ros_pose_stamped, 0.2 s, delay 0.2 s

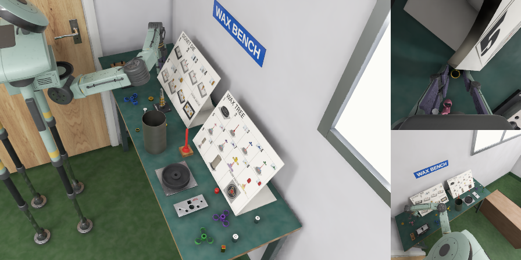R 746 163 25, 6 -7 -100, -76 -65 0, 32. Base. Camera 288 -1300 1163, 30 62 -73, 92 -38 5
pose: {position: {x: 0.7458, y: 0.1631, z: 0.0246}, orientation: {x: 0.906, y: -0.420, z: 0.043, w: 0.020}}
gripper: {position: 0.0318}
base: {forward: 0.0000, left: 0.0000, turn_left: 0.000}

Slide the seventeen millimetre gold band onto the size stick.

pose: {position: {x: 0.7457, y: 0.1631, z: 0.0206}, orientation: {x: 0.905, y: -0.424, z: 0.043, w: 0.019}}
gripper: {position: 0.0000}
base: {forward: 0.0000, left: -0.0002, turn_left: 0.000}
